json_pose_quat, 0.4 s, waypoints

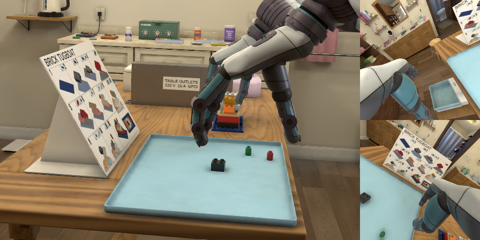R 735 -109 144, 2 1 -100, 99 12 2, 26, tips 21 23 153, 22 87 154, 9 54 92. L 582 542 215, 0 0 -100, -94 -33 0, 119, tips 22 14 152, 30 -130 154, 6 -130 154. Base. Camera 458 1436 438, 24 -94 -23, -97 -26 4
{"right": {"position": [0.735, -0.109, 0.144], "rotation": [0.002, 0.663, 0.748, 0.009], "gripper": 0.026, "thumb": [0.021, 0.023, 0.153], "index": [0.022, 0.087, 0.154], "middle": [0.009, 0.054, 0.092]}, "left": {"position": [0.582, 0.542, 0.215], "rotation": [0.001, 0.815, -0.579, -0.001], "gripper": 0.119, "thumb": [0.022, 0.014, 0.152], "index": [0.030, -0.130, 0.154], "middle": [0.006, -0.130, 0.154]}, "base": [0.000, 0.000, 0.000]}

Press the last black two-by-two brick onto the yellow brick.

{"right": {"position": [0.722, -0.009, 0.122], "rotation": [0.002, 0.667, 0.745, 0.009], "gripper": 0.011, "thumb": [0.022, 0.037, 0.151], "index": [0.024, 0.076, 0.153], "middle": [0.008, 0.054, 0.089]}, "left": {"rotation": [0.002, 0.815, -0.579, 0.000]}}
